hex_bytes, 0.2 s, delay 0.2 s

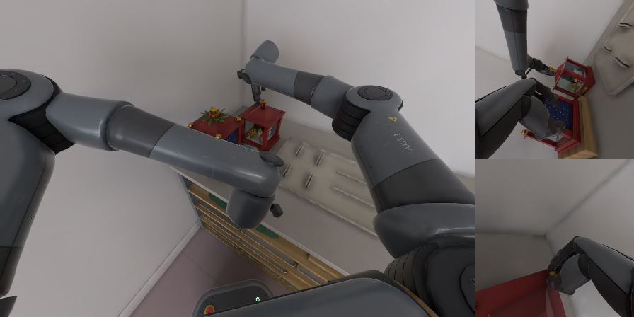R 90 341 702, 13 99 1, -9 0 100, 10, tips 16 32 123, 24 57 125, 6 60 124, -13 42 59. L 10 373 335, -32 76 56, -34 46 -82, 17, tips 17 -23 124, 25 -69 125, 6 -44 75, -13 -40 67. Base. Camera 518, 0 72 69, 100 0 0

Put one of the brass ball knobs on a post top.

8047F5804800800800FFF800800800800800800800800800800800800800800800800800800D3B800800800800800800800800800800800800800800800
